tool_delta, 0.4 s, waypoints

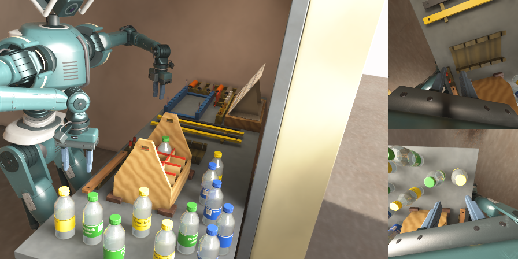R -281 555 914, 0 100 0, -100 0 -1, 56. L -106 533 1580, 0 100 0, 72 0 -70, 32. Base. Camera 1539, 5 40 92, 99 -12 0

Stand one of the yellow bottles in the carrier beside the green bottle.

R537530538500501500500 L500500500 B500500500
